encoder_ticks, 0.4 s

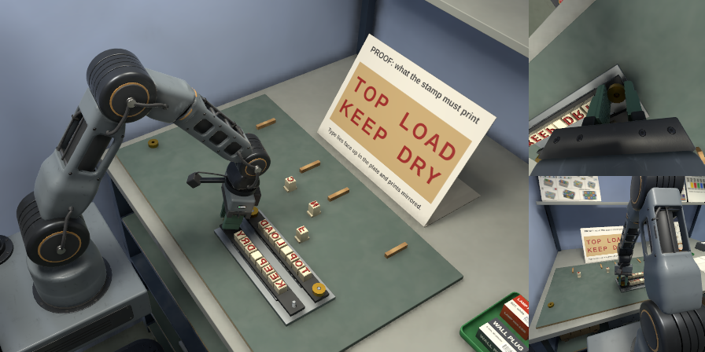R joints 6 27 116 6 51 -167, 420 -21 60, -23 10 -97, 38 93 0, 25. Torso joints 504. Base. Camera -12 -851 1070, 39 62 -69, 84 -54 0
2112,2360,3365,2112,2629,143,25,504,0,0,2048

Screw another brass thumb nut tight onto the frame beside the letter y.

2112,2364,3366,2112,2624,142,35,504,0,0,2048
